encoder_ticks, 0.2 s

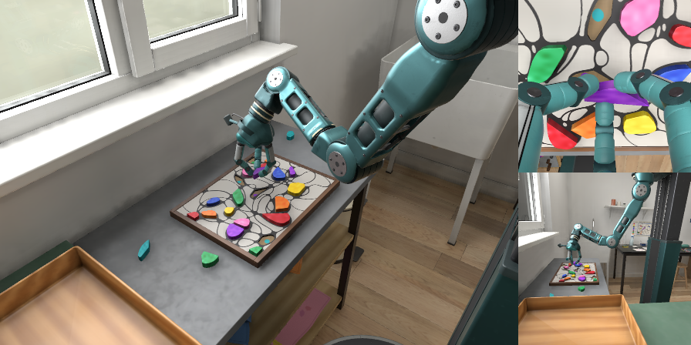R joints 21 21 92 40 -101 112, 498 -86 858, 0 0 -100, -51 -86 0, 18, tips 0 -15 152, 16 9 153, -16 9 153. Torso joints 693. Base. Camera -17 576 1447, 49 -65 -58, -80 -60 -1
2286,2282,3098,2504,899,3322,18,0,-15,152,16,9,153,-16,9,153,693,0,0,2048

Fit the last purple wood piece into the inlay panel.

2267,2262,3073,2515,894,3256,3,0,-14,151,12,6,151,-11,4,150,693,0,0,2048
